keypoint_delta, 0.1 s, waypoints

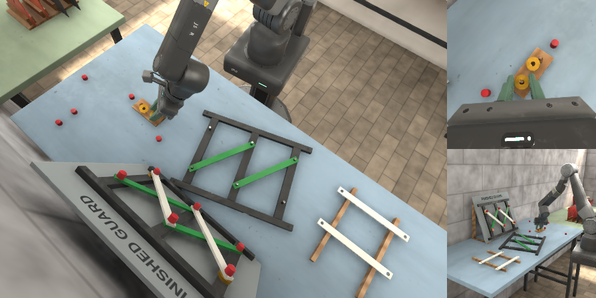R -190 681 423, -60 80 -3, -4 0 100, 28. Camera 1564, 5 91 40, 100 -5 0

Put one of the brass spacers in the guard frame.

R502489500499500509500500489
